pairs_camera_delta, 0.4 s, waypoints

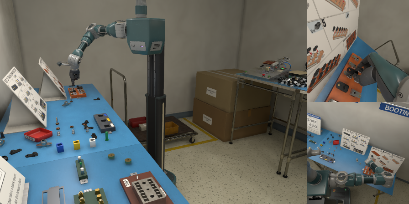R -616 -139 1771, -1 96 29, -40 -27 88, 1, tips 15 36 124, 16 58 125, 7 45 63, -10 43 56, -22 42 50. Base. Camera 1389, 1 -95 -30

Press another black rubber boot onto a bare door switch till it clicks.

position x=+1 y=+7 z=+1 rotation rx=+0.9 ry=+0.0 rz=-0.1 grip=-1 thumb thumb_x=+1 thumb_y=+9 thumb_z=-3 index index_x=+1 index_y=-9 index_z=-3 middle middle_x=+0 middle_y=+0 middle_z=+0 ring ring_x=+0 ring_y=+0 ring_z=+0 little little_x=+0 little_y=+0 little_z=+0 | base forward=+0 left=+0 turn_left=+0.0
